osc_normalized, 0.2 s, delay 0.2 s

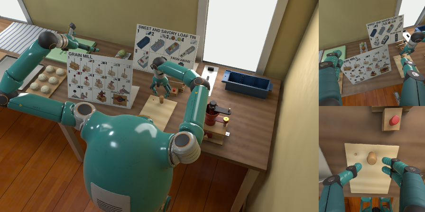R 504 56 89, -1 -1 -100, 8 -100 1, 44, tips 0 -31 145, 12 30 146, -12 30 146. L 341 366 512, 79 -7 -61, -22 -96 -18, 126, tips 0 75 145, 12 -74 147, -12 -74 147. Base. Camera -520 -388 1338, 58 26 -77, 36 -93 -4

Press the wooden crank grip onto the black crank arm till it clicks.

[0.005, 0.008, -0.100, 0.000, 0.000, 0.000, 0.29, 0.000, 0.000, 0.000, 0.000, 0.000, 0.000, 0.000, 0.000, 0.000, 0.000, 0.000, 0.000, 0.000, 0.000, 0.000, -1.00, 0.000, 0.000, 0.000, 0.000, 0.000, 0.000, 0.000, 0.000, 0.000, 0.000, 0.000, 0.000]
